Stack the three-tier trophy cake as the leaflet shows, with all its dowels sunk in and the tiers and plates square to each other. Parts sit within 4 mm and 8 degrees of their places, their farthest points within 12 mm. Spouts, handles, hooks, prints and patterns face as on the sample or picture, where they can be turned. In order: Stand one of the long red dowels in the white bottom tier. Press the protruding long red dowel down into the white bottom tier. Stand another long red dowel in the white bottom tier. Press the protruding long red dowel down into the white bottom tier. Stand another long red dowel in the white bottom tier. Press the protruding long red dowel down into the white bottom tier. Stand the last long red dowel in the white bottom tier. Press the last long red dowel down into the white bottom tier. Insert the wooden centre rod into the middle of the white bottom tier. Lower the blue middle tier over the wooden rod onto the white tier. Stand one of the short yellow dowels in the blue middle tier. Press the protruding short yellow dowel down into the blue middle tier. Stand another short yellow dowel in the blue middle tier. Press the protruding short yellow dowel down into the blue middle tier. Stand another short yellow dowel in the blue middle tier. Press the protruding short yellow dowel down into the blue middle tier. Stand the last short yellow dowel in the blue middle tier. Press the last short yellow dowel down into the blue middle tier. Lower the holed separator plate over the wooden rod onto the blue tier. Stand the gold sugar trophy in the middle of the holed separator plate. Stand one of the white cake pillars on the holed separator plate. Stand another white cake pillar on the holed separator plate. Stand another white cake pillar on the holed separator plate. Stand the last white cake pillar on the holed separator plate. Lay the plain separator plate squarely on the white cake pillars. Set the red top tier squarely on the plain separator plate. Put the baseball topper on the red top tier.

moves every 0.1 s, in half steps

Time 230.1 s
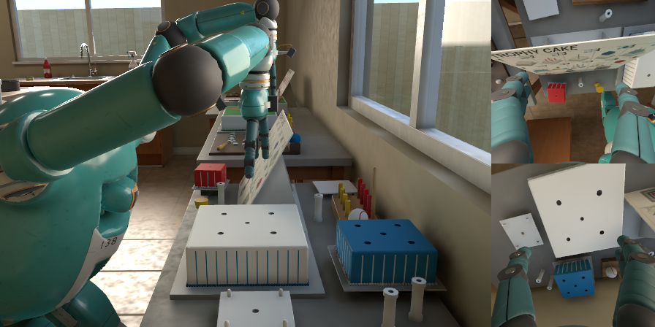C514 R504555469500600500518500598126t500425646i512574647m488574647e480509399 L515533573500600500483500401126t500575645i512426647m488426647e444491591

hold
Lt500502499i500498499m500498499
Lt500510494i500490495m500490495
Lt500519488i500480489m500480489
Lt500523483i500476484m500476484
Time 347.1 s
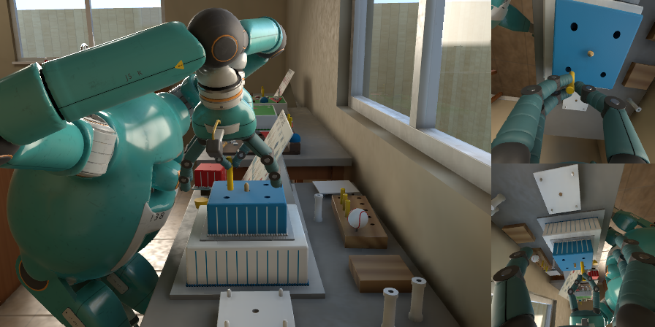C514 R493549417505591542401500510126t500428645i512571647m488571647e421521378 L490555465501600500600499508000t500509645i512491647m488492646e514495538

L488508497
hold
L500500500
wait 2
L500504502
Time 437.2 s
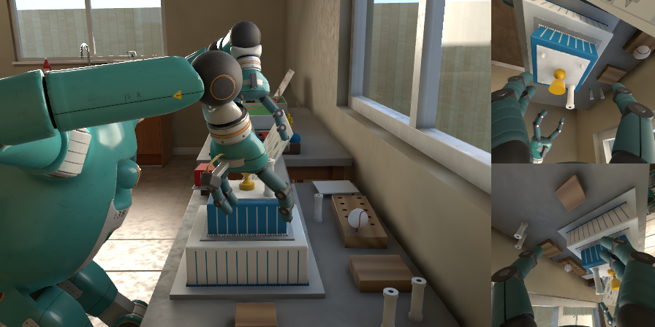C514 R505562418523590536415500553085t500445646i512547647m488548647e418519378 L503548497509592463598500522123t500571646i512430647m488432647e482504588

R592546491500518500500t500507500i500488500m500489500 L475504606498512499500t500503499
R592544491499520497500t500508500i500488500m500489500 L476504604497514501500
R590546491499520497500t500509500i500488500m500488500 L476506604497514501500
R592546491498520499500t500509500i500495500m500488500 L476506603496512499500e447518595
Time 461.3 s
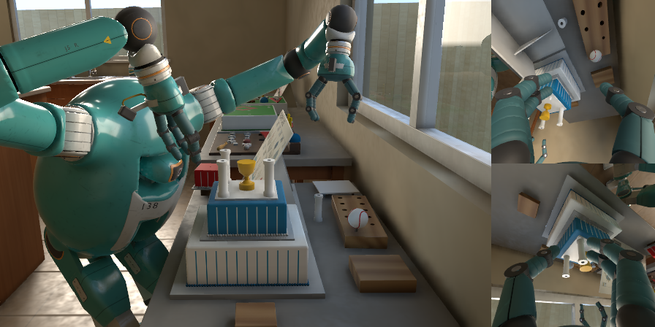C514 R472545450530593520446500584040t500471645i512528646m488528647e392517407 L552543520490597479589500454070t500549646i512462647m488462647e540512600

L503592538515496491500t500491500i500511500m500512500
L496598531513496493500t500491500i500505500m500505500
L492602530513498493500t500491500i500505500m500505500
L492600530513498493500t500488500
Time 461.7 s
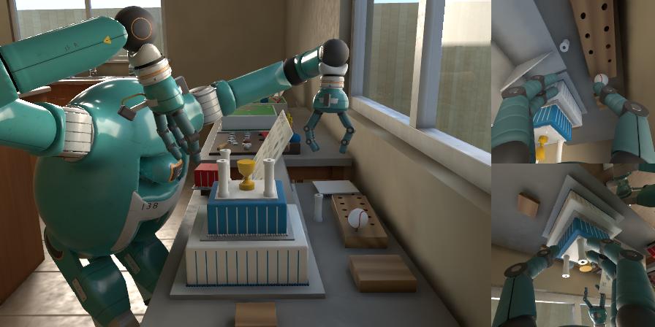C514 R472545450530593520446500584040t500471645i512528646m488528647e392517407 L551565528495599489589499455051t500538646i512470647m488470647e539518607

L492600532513498493500t500498500
L492598530511498494500t500488498i500511498m500511498e499520516
L493586526511498496500t500495500i500501500m500501500e500512510
L494572522509498496500t500488497i500507498m500507498
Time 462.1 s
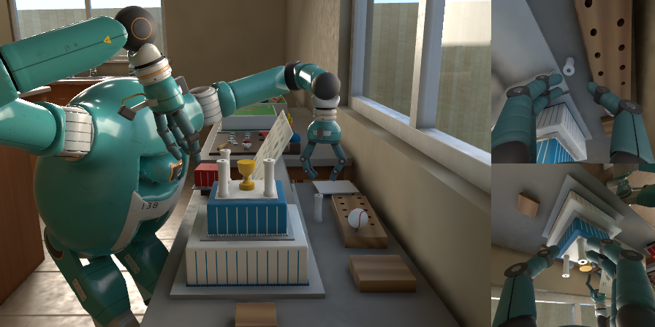C514 R472545450530593520446500584040t500471645i512528646m488528647e392517407 L549585534499600498590500456036t500529645i512476646m488476646e539522611

L497552515506498497500t500500501i500495501m500495501
L498532511504500497500
L499514506i500495501m500495501
hold
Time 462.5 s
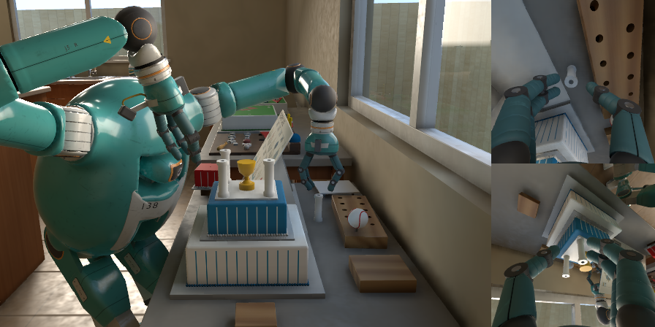C514 R472545450530593520446500584040t500471645i512528646m488528647e392517407 L549591537501600500590499457040t500529646i512472647m488472647e540524611

Lt500501500
hold
Rt500495500i500504501m500504500 L500502498t500495500i500504500m500504500
Rt500487500i500513501m500513500 L499512496i500505500m500505500
Rt500479500i500521500m500521500 L499522496500498502500t500494500i500505500m500505500
Rt500475500i500526500m500526500 L499530496t500494500i500505500m500505500
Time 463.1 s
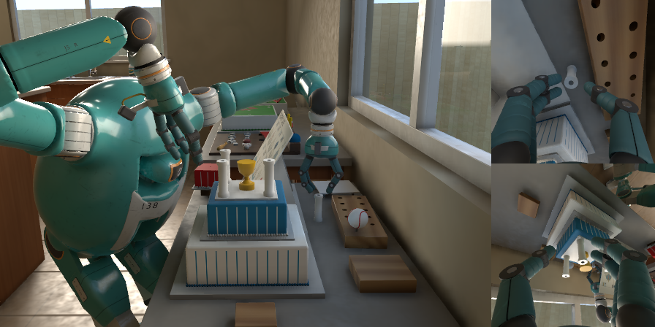C514 R472545450530593520446500584062t500460646i512539647m488539647e392517407 L549594536500600500590500457031t500524646i512476647m488476647e540525611

Rt500474500i500527500m500527500 L499532496t500494500i500505500m500505500
Rt500477500i500525500m500524500 L498530500t500494500i500505500m500505500
Ri500516499m500516499 L500524500t500494500i500505500m500505500
Rt500492499 L500512500t500494500i500505500m500505500
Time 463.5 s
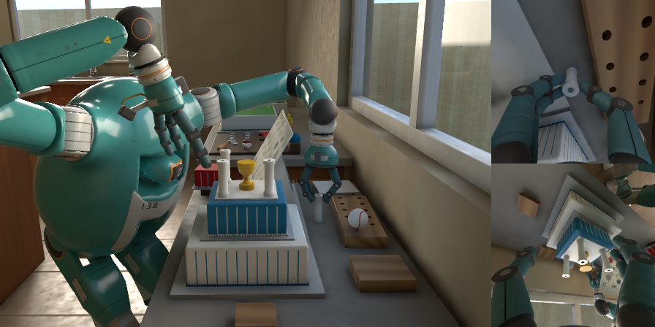C514 R472545450530593520446500584121t500431646i512569647m488569647e392517407 L549600536500600500590500457019t500517646i512481647m488481647e541527610

Rt500496499 Lt500494500i500505500m500505500
Lt500494500i500505500m500505500
Rt500499500 Lt500494500i500505500m500505500
Lt500498499i500501499m500501499
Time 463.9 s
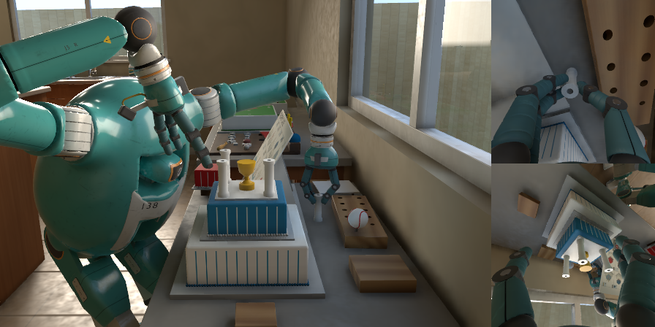C514 R472545450530593520446500584126t500427645i512571647m488571647e392517407 L548600536500600500590500457010t500512646i512485647m488485647e541528610

Lt500495497i500503498m500503498
Lt500492496i500505498m500506498
L500498500i500506498m500506498
L500486500
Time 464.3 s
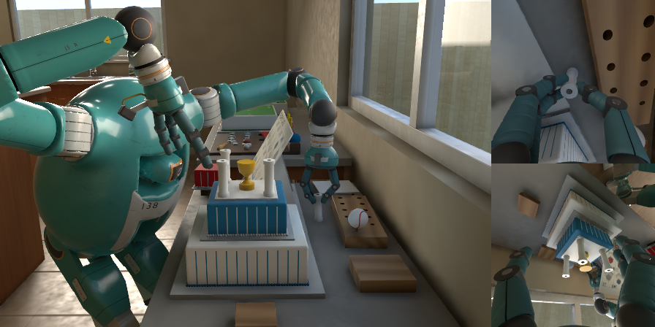C514 R472545450530593520446500584126t500428645i512571647m488571647e392517407 L548600536500600500590500457008t500511645i512486646m488486647e541528610

L500468498m500506498
L501442494
L501420485
L501408473
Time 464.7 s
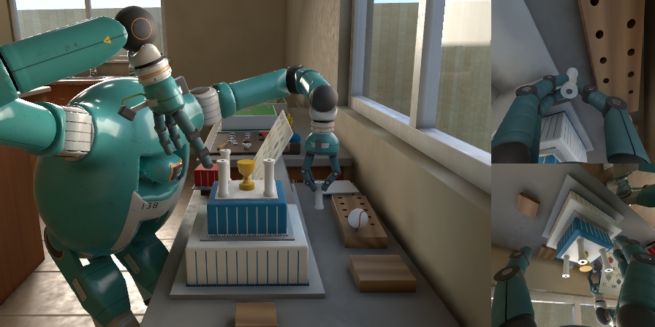C514 R472545450530593520446500584126t500428645i512571647m488571647e392517407 L549588534500600500590500457008t500511645i512486646m488486647e540524609

L500404459e505466462
L501406451
L500408449
L502408449
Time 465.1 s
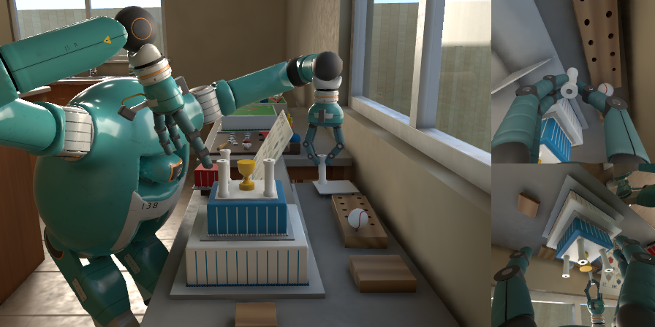C514 R472545449530593520446500584126t500428645i512571647m488571647e392517407 L549568524500600500591500458008t500511645i512486646m488486647e542518599

L500408447
L493414440
L483424432498502500500e492462428
L467448425
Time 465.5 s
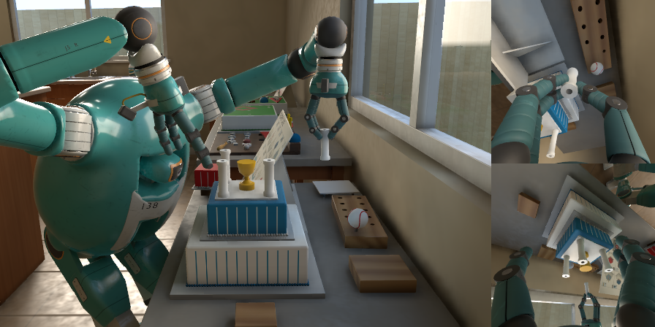C514 R472545450530593520446500584126t500428645i512571647m488571647e392517407 L547549511500600500590500457008t500511645i512486646m488486647e541510584

L450470420
L434490421
L423502429
L416512443
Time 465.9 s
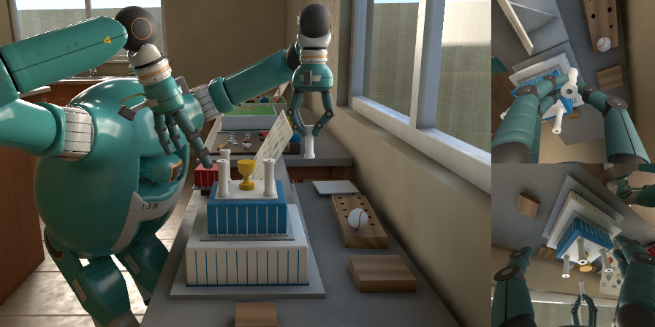C514 R472545449530593520446500584126t500428645i512571647m488571647e392517407 L533545495500600500590500457008t500511645i512486646m488486647e539507568

L410516458
L417516471500500500500
L429514481
L449512487
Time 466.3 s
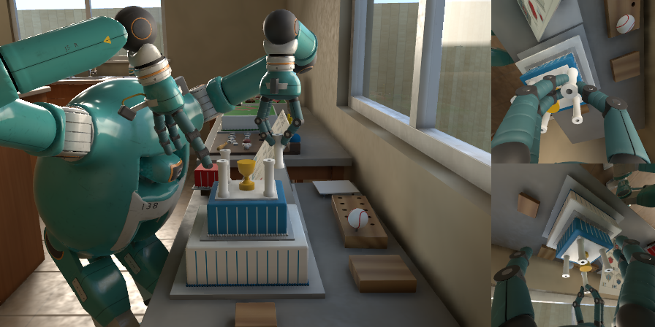C514 R472545450530593520446500584126t500428645i512571647m488571647e392517407 L515549488500600500590499457008t500511645i512486646m488486647e536505559

L468508492
L485504497
L496500499500500500500
hold
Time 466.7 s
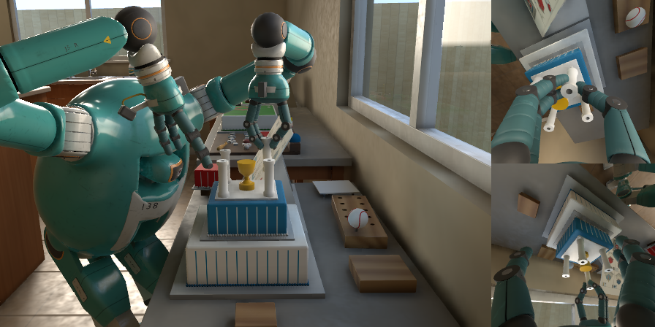C514 R472545450530593520446500584126t500428645i512571647m488571647e392517407 L511550487500600500590500457008t500511645i512486646m488486647e535505557

hold
L502504502501500504500
L504508501503500506500
L504510501503500506500
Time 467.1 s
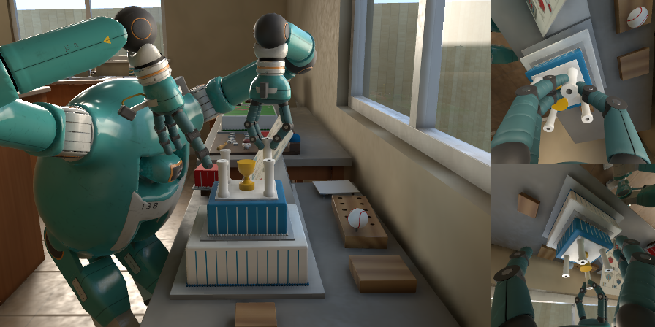C514 R472545450530593520446500584126t500428645i512571647m488571647e392517407 L511550487498600500590502457008t500511645i512486646m488486647e536506557

L502510502503500506500
L502508502
L502508500
L500510500
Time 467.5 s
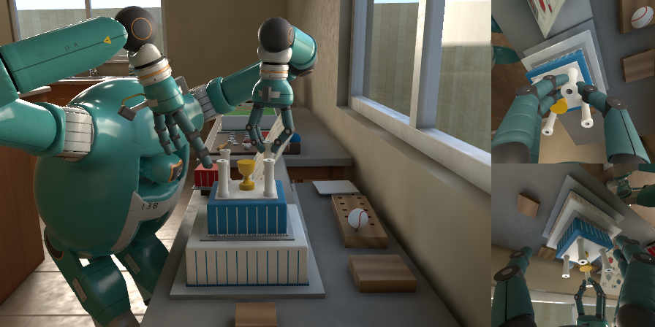C514 R472545450530593520446500584126t500428645i512571647m488571647e392517407 L512552487496600502590505457008t500511645i512486646m488486647e536507557

L500512500
L500514500
L500514500e501498504
L500514500
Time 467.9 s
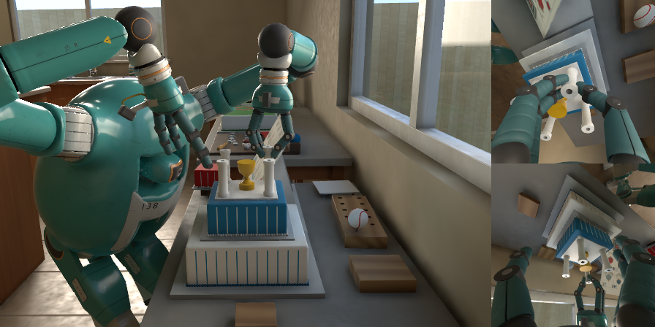C514 R472545450530593520446500584126t500428645i512571647m488571647e392517407 L511555487496600502590505457008t500511645i512486646m488486647e537508557

L500512500
hold
L500502500
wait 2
L500504500t500497499i500503499m500503499
L500506500t500499500i500501500m500501500
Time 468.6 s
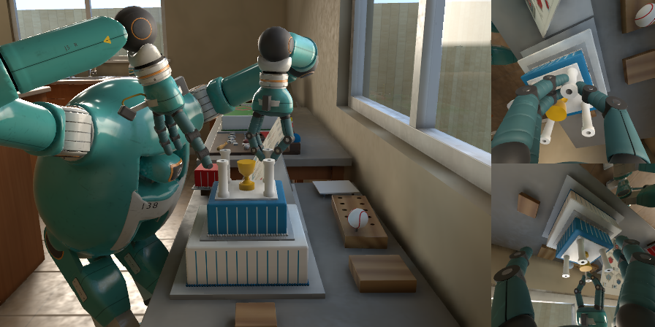C514 R472545450530593520446500584126t500428645i512571647m488571647e392517407 L511557487496600502590505457008t500511645i512486646m488486647e537508557

L500508500t500502500i500498500m500498500
Lt500503500i500497500m500497500
L502494500t500504500i500496500m500496500
L500478500t500510500i500492500m500492500
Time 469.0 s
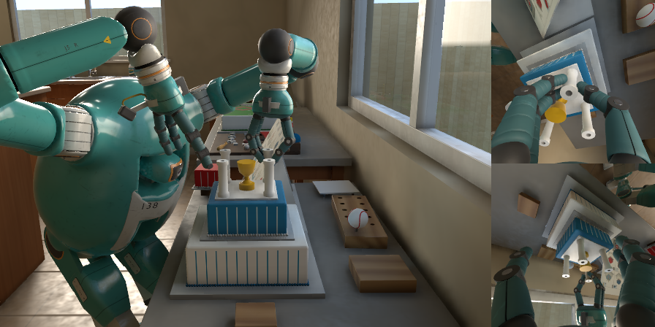C514 R472545449530593520446500584126t500428645i512571647m488571647e392517407 L512557487496600502590505457014t500514645i512483646m488483647e537509557

L500462500t500515500i500487500m500487500
L500456500t500513500i500491500m500490500
L500462500m500494500
L500474500
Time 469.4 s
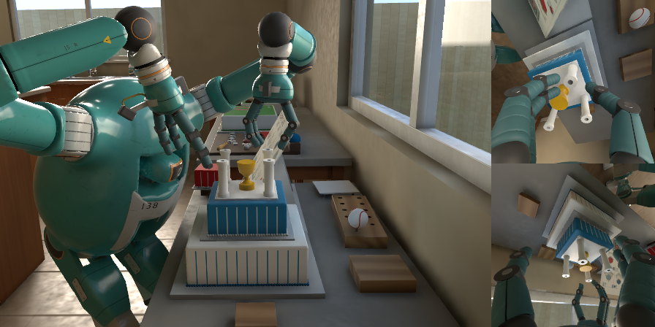C514 R472545450530593520446500584126t500428645i512571647m488571647e392517407 L512549487496600502590505457039t500528646i512472647m488472647e535505557

L500488500
hold
hold
L514496508500494500500t500504500i500496500m500496500
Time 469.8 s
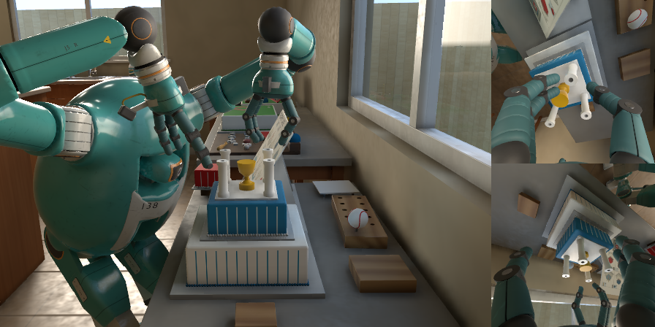C514 R472545450530593520446500584126t500428645i512571647m488571647e392517407 L512547487496600502590505457040t500529646i512472647m488472647e535505557

L528490517500486500500t500512500i500487500m500488500
L549480531498478500500t500520500i500480500m500480500
L567474542500470500500t500525500i500474500m500475500
L579470552500464500500t500525500i500473500m500473500
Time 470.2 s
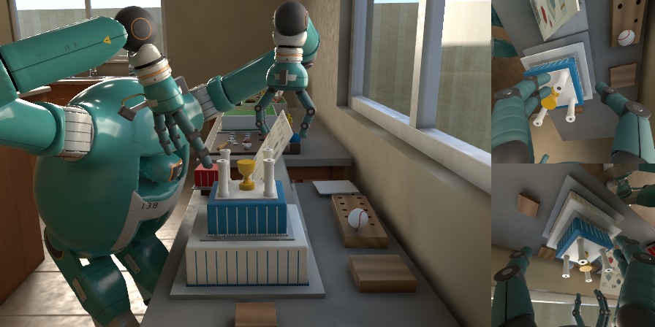C514 R472545450530593520446500584126t500428645i512571647m488571647e392517407 L522543493495600501596505472076t500547646i512454647m488454647e537504565

L582470558500460498500t500529499i500472499m500472499
L578476566500458498500t500524497i500474495m500473495
L570482578502458500500t500516496i500482495
L562494588502458500500t500509496m500491496e501502579
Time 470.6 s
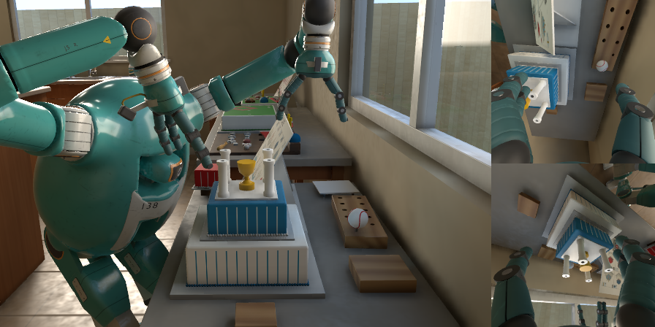C514 R472545449530593520446500584126t500428645i512571647m488571647e392517407 L539538507496600499600504503126t500577644i512423644m488422644e539504580

L554504591502458498500t500507497e497506588
L546520591500458498500t500504498e495514591
L540536590502458500500t500501500
L533552587502458500500t500499500
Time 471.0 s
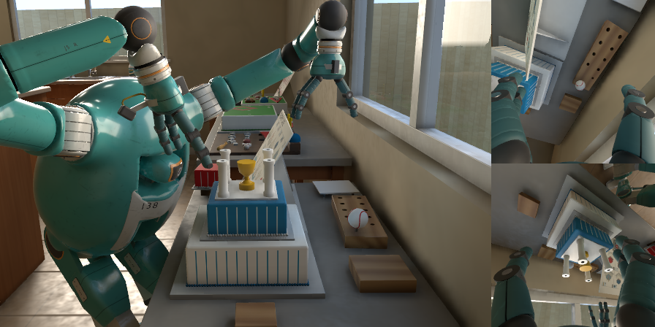C514 R472545450530593520446500584126t500428645i512571647m488571647e392517407 L550542528497600498594503535126t500583641i512419643m488419643e538507599

L526562583502460500500
L524568581502460500500
L523568577502460500500
L523570577502460500500
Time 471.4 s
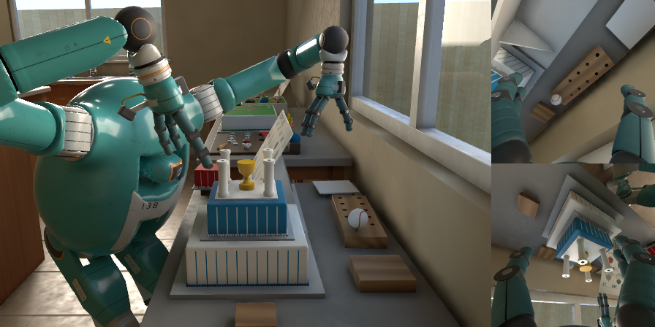C514 R472545450530593520446500584126t500428645i512571647m488571647e392517407 L555556545498600498579503562126t500582641i512419643m488419643e534514617

L523570579502460500500
L523570579502460500500
L523570577500460500500
L525568577500460498500
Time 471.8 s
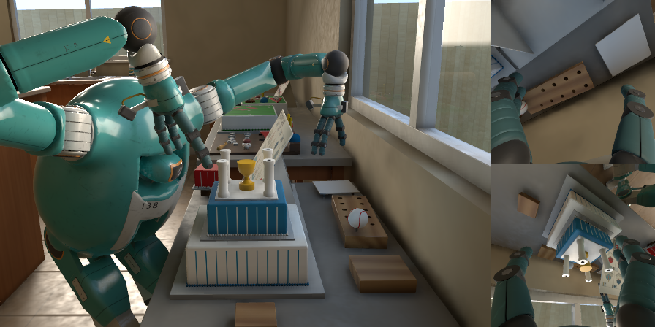C514 R472545450530593520446500584126t500428645i512571647m488571647e392517407 L561572563499600498556503583126t500582641i512419643m488419643e526519630

L525570579502460498500
L523570579502460500500
L523568579502460500500
L523568577502460500500
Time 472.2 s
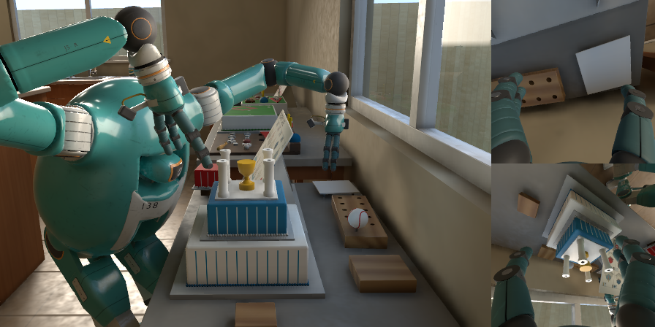C514 R472545450530593520446500584126t500428645i512571647m488571647e392517407 L566587580500600499529501596126t500582641i512419643m488419643e519521639

L523568575502460500500
L521560569502464498500
L517548558500472498500e486506513
L512534540500480500500e492510510
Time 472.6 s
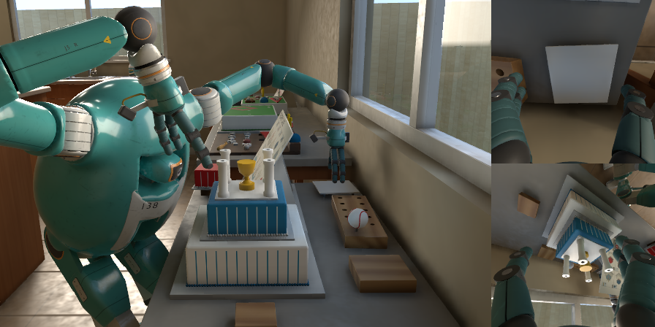C514 R472545450530593520446500584126t500428645i512571647m488571647e392517407 L571601595500600499502501600126t500582641i512419643m488419643e515522643

L508522523500486500500e498504502
L504510511
hold
hold
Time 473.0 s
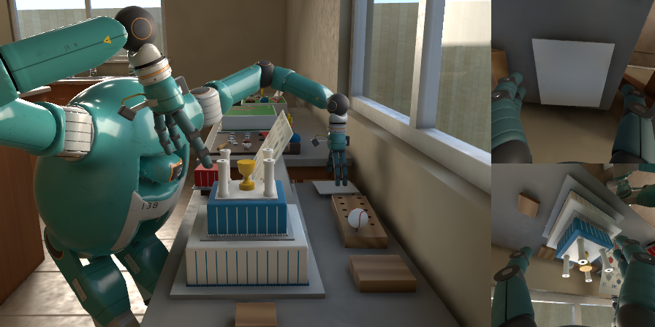C514 R472545450530593520446500584126t500428645i512571647m488571647e392517407 L572603598500600499496501600126t500582641i512419643m488419643e514523643

hold
L501510496
L501522496502502498500
L501530496
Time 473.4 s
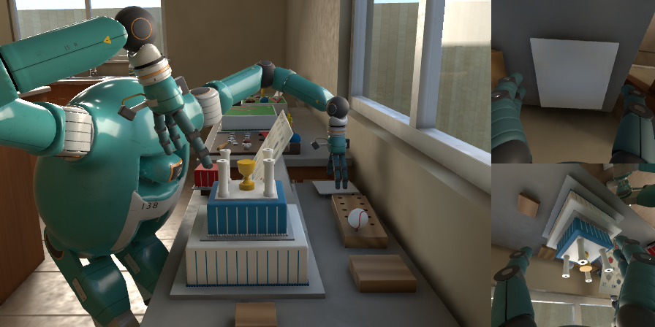C514 R472545450530593520446500584126t500428645i512571647m488571647e392517407 L572607598501600500497500600126t500582641i512419643m488419643e515523642

L502530498
L502526500
L500522500
L500512500
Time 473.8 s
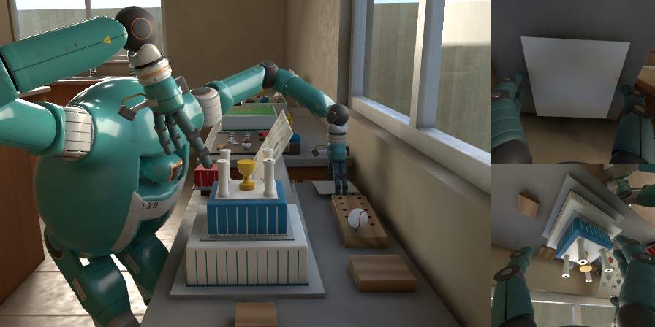C514 R472545450530593520446500584126t500428645i512571647m488571647e392517407 L572612597501600500497500600126t500582641i512419643m488419643e517523641

hold
L500500500
hold
Lt500496502i500504502m500503502
Lt500489504i500511504m500511504
Lt500489504i500511504m500511504
Lt500501500i500499500m500499500
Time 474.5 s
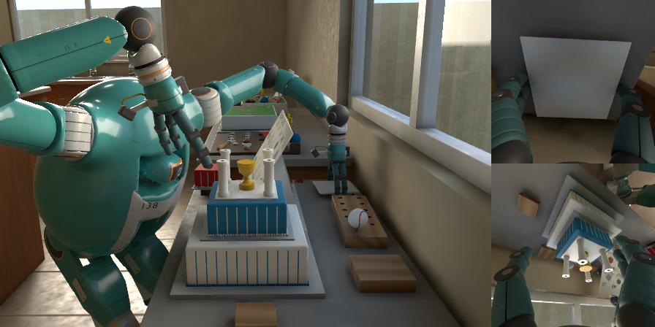C514 R472545450530593520446500584126t500428645i512571647m488571647e392517407 L572612597501600500497500600126t500574645i512427646m488427646e517523641

Lt500497502i500502502m500502502
Lt500493504i500505503m500505503
Lt500490504i500508503m500509503
Lt500491503i500508503m500508503
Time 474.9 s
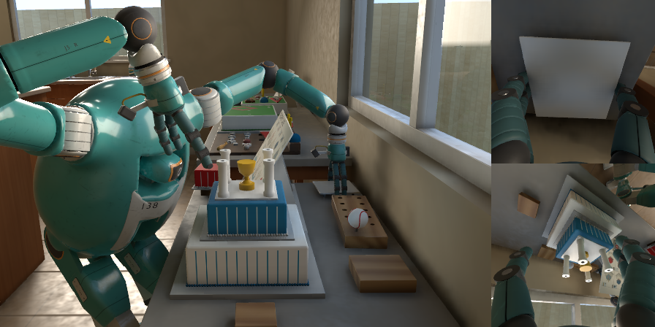C514 R472545450530593520446500584126t500428645i512571647m488571647e392517407 L572612597501600500497500600126t500572647i512429647m488429647e517523641

Li500507502m500507502
Lm500506502
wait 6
L500498500
L500484500
L500464498
L498438490500502500500
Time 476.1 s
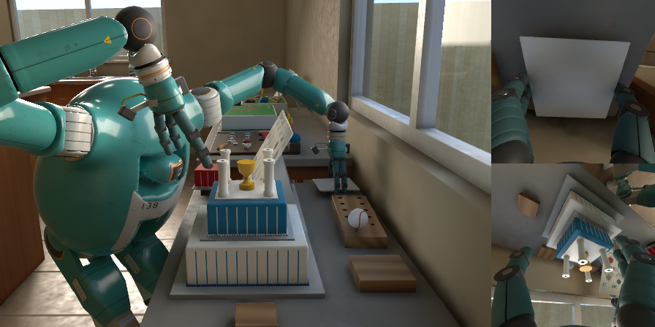C514 R472545450530593520446500584126t500428645i512571647m488571647e392517407 L572608597501600500497500600125t500571647i512429647m488429647e516523642

L494416479500508502500
L491406463500518502500
L490404447500526500500
L488406439500528500500
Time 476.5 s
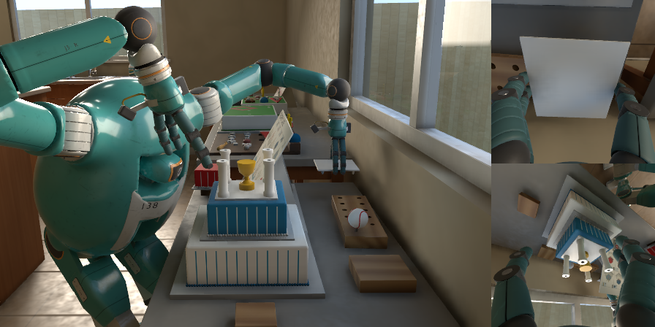C514 R472545450530593520446500584126t500428645i512571647m488571647e392517407 L571589590501600500509500600125t500571647i512429647m488429647e516521642

L486410438500528500500
L488410435500530502500
L488410435500530502500
L488410435500530500500
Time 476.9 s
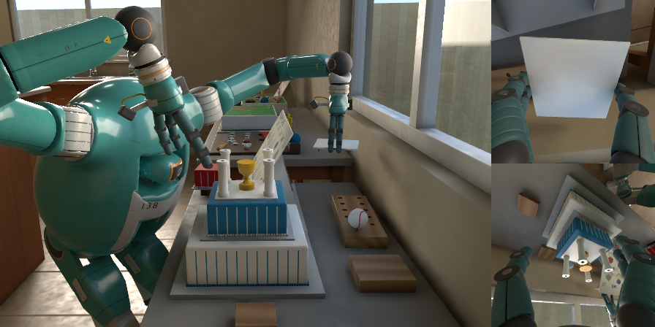C514 R472545450530593520446500584126t500428645i512571647m488571647e392517407 L568568576501600500531500595125t500571647i512429647m488429647e522520636

L486410436500528500500
L483414432500530500500e535474447
L480420426500532500500e531468441
L472428420500532500500
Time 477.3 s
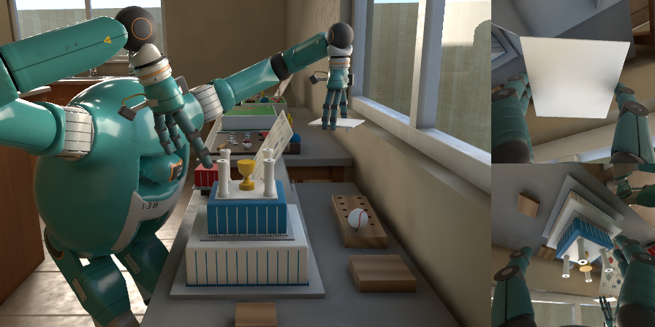C514 R472545450530593520446500584126t500428645i512571647m488571647e392517407 L564549561501600500552500586125t500571647i512429647m488429647e529515624

L467440415500532502500
L460450410500532500500
L456462407500532500500
L449476404500530500500
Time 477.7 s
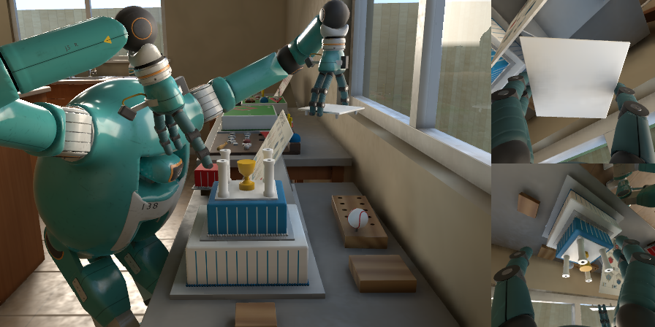C514 R472545450530593520446500584126t500428645i512571647m488571647e392517407 L555538541501600500571499570125t500571647i512429647m488429647e535509608

L447486402498530500500e514474424
L443494405498530500500e508476427
L441500407500530500500e508482423
L438506408500528500500e505488420
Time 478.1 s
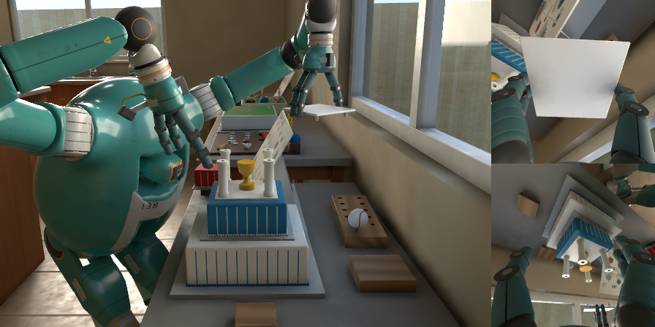C514 R472545450530593520446500584126t500428645i512571647m488571647e392517407 L542536520501600500585499552125t500571647i512429647m488429647e538504591

L434508409498528500500e501490420
L430510414498530500500e497490419
L427510416500530500500e490490418
L426514421500530500500
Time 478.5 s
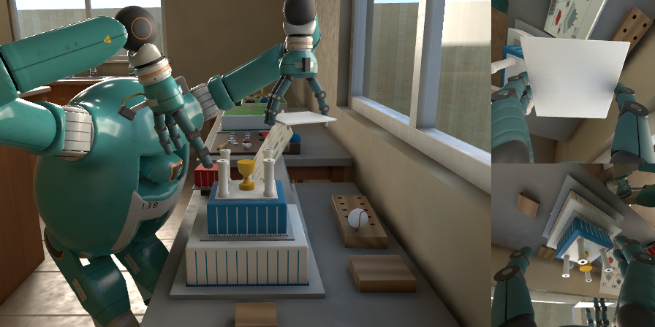C514 R472545450530593520446500584126t500428645i512571647m488571647e392517407 L527539501501600500595499532125t500571647i512429647m488429647e537502573

L424518423500528500500
L421520426498528500500
L419522430498528500500
L427520439500526500500
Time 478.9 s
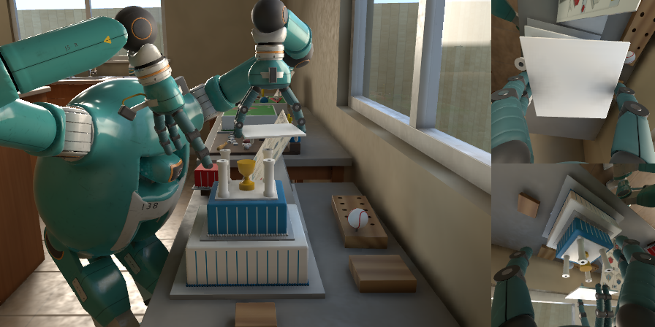C514 R472545450530593520446500584126t500428645i512571647m488571647e392517407 L509543485501600500599499511125t500571647i512429647m488429647e533502555

L439518447500522500500
L456512462498516500500
L471508477498510502500
L488502490
